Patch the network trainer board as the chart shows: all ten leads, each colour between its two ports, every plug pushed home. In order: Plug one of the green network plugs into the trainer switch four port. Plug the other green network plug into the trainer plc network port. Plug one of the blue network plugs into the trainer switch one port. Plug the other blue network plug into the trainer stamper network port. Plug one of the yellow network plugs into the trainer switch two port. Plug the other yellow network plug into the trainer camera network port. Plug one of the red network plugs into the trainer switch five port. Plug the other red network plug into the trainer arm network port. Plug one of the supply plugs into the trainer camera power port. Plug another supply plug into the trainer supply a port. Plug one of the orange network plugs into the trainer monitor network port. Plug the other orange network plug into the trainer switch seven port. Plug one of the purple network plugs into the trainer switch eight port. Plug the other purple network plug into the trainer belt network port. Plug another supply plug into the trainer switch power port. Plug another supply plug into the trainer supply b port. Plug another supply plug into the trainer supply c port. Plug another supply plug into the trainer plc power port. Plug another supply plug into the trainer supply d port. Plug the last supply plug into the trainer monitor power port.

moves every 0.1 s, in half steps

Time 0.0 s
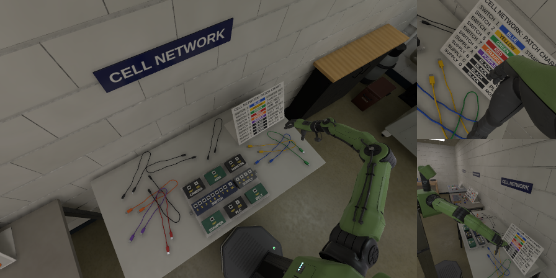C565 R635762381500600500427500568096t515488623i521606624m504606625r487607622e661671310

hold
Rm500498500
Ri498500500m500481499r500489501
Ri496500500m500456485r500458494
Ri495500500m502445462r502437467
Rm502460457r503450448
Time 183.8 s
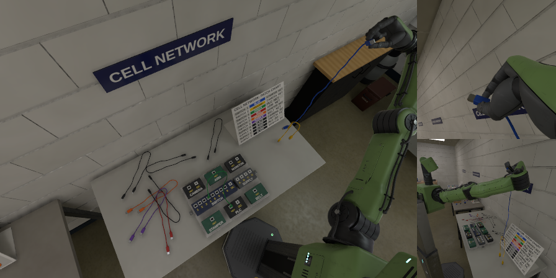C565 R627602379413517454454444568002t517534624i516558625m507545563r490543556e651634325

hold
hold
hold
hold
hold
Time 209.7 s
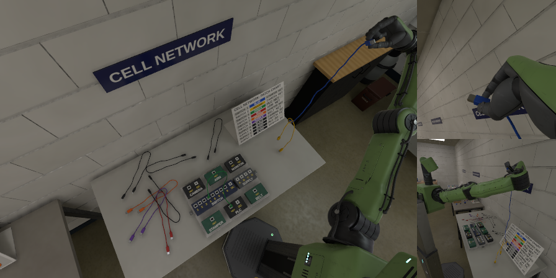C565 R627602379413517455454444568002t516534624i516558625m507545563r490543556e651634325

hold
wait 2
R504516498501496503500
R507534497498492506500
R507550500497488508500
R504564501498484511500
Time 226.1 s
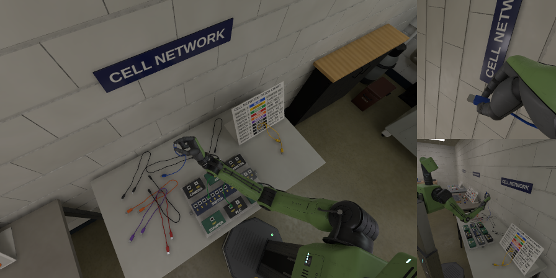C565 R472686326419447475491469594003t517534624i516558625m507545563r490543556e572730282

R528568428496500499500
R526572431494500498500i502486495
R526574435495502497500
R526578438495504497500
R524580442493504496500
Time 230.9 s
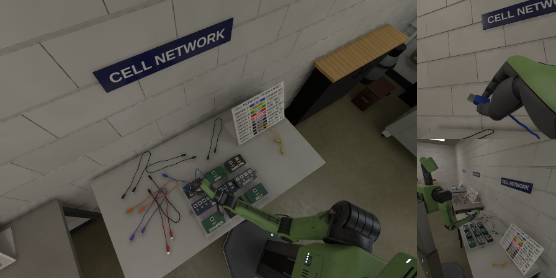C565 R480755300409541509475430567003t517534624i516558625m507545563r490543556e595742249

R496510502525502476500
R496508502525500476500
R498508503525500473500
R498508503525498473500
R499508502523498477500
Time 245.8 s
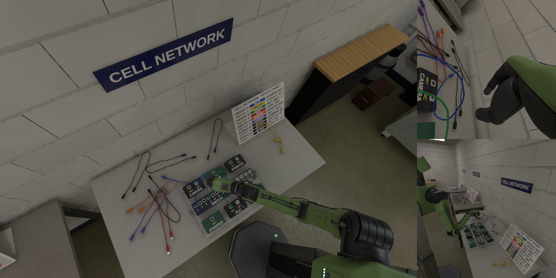C565 R512757312470579554406467497017t515525624i515569625m506543574r490540566e617742268

R538456571478526513500
R538456569481526512500
R538456566481528512500
R538458563481528512500
R536458562481528512500
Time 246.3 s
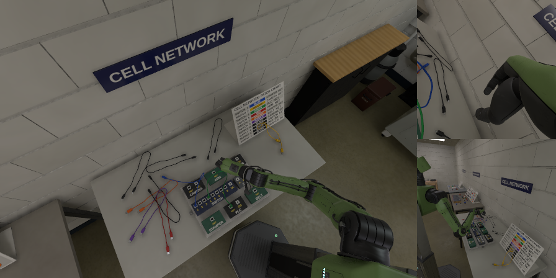C565 R523746329473585545413458527017t515525624i515569625m506543574r490540566e627732289

R536458562484530512500
R536458559484530512500
R536460556485530514500
R537462554485530514500
R534464552488530513500
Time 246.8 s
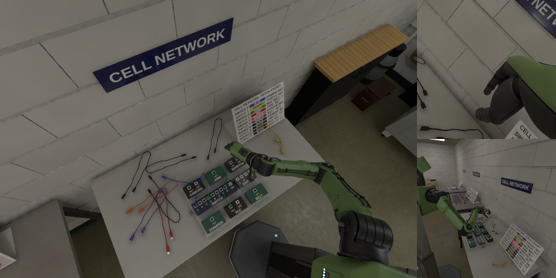C565 R533735344474588540431454556017t515525624i515569625m506543574r490540566e636718306

R528466544491526513500
R516478525496516507500
hold
R499498501
hold
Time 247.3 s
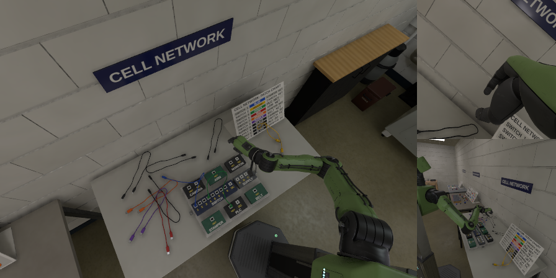C565 R536732349474588540439453564017t515525624i515569625m506543574r490540566e638711312

R500500500500500500500 B500500501
B500500508
B500500521
B500500535
R496498496 B500500547
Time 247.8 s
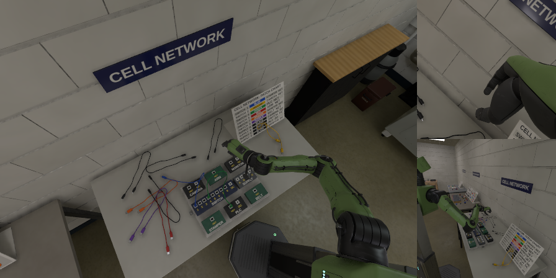C565 R525732342471588537434453559017t515525624i515569625m506543574r490540566e632711312

B500500558
R496500498 B500500566
B500500571
R499500498 B500500573
B500500573
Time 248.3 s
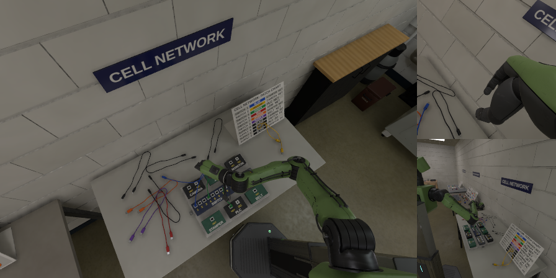C565 R492732313462588529421453540017t515525624i515569625m506543574r490540566e603711312

B500500571
B500500566
B500500557
B500500546
R503500501 B500500534
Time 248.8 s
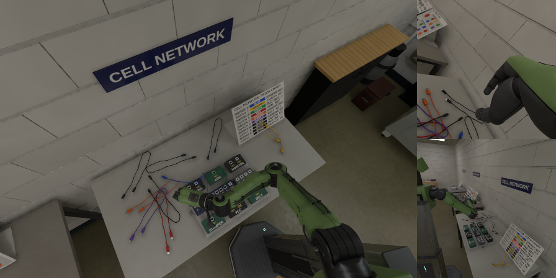C565 R471732282457588520414453522017t515525624i515569625m506543574r490540566e578712305

B500500522
R503498503 B501500509
B510500501
B524500499
B539500500
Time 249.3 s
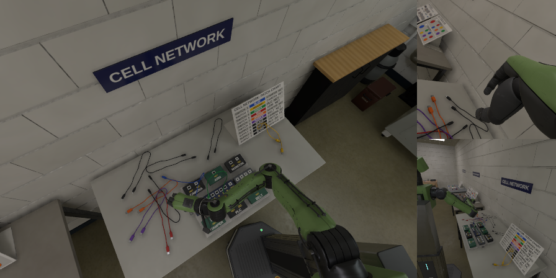C565 R464731278456588519414452520017t515525624i515569625m506543574r490540566e570711303

R486508495 B549500501
B555500501
B555500501
B549500501
B539500501
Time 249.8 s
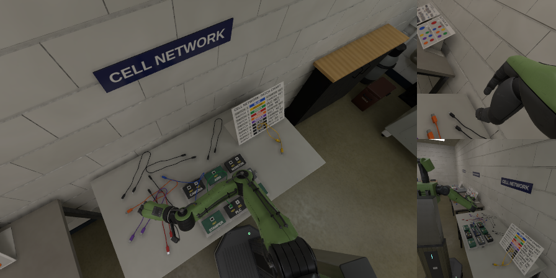C565 R434732270457588519414453519017t515525624i515569625m506543574r490540566e542711296

B525500501
B510500500
hold
hold
hold
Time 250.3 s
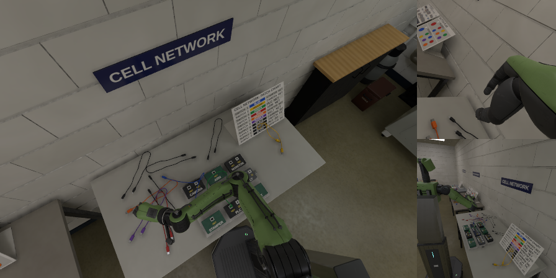C565 R431731269456588519414453519017t515525624i515569625m506543574r490540566e536711295

hold
hold
hold
hold
hold
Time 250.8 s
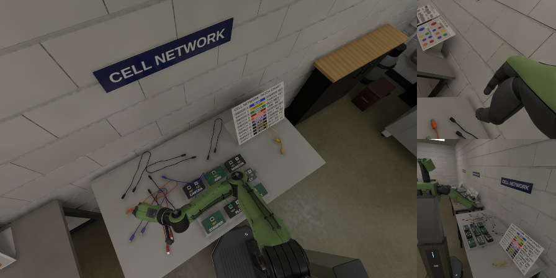C565 R431732269456588519414453519017t515525624i515569625m506543574r490540566e536711295

R502502499
R498510499e500510500
R498522499e500522500
R500532500e500532500
R502538499e500538500
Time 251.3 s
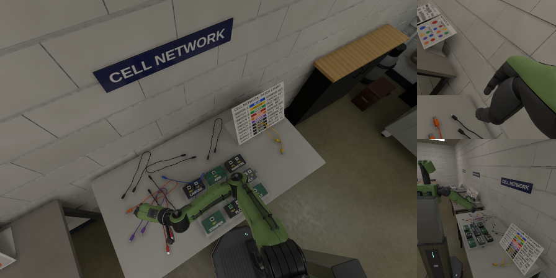C565 R431737269456588519414453519017t515525624i515569625m506543574r490540566e536715295

R502546499e501544498
R499554498e503548497
R499554498e501548498
R499550498e501546498
R502544499e500544500
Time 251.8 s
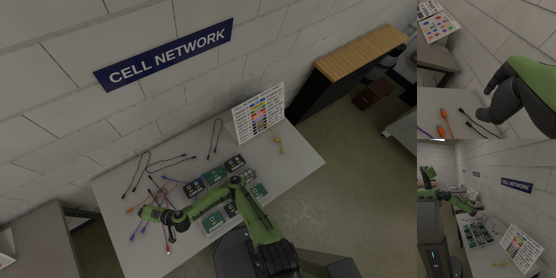C565 R431751269457588518413454519017t515525624i515569625m506543574r490540566e536728294

R502542499e500542500
R500542500e500544500
R499548498e501546498
R499548498e501546498
R502546499e500544500
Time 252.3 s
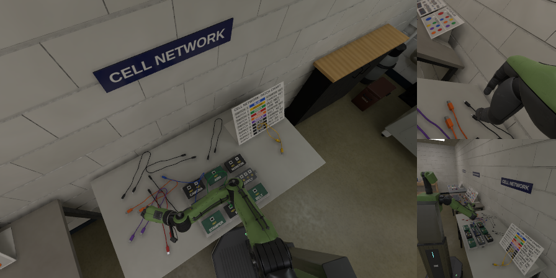C565 R431763269457588518413454519017t515525624i515569625m506543574r490540566e536740294

R502544499e500542500
R500546500e500544500
R499544498e499544498
R499544498e500544500
R499546498e500544500
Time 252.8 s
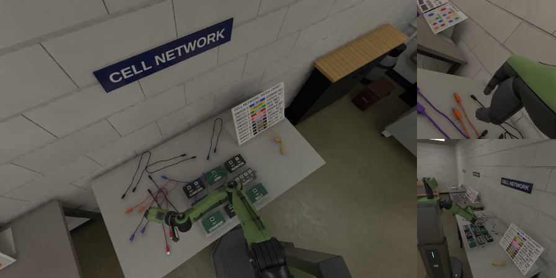C565 R431776269457588518414454519017t515525624i515569625m506543574r490540566e536753294

R502546499e500544500
R502546499e500544500
R500544500e500544500
R499536498e498542501
R499526498e497532503
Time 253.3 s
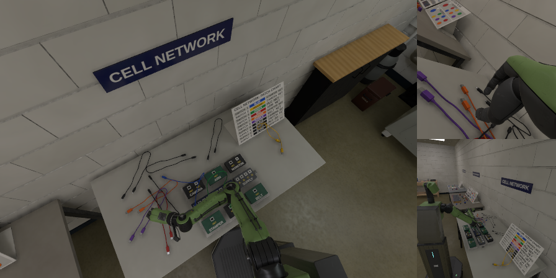C565 R431787269456588519414453519017t515525624i515569625m506543574r490540566e536765294

R500516500e499518502
hold
hold
hold
hold
R499498521492514500500
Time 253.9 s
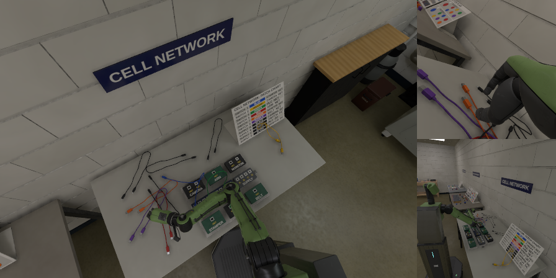C565 R431788269456588519414453519017t515525624i515569625m506543574r490540566e536767295

R499494542484528502500
R499494550481532505500
R501496551481532505500
R503496551483532507500
R503496551483532507500
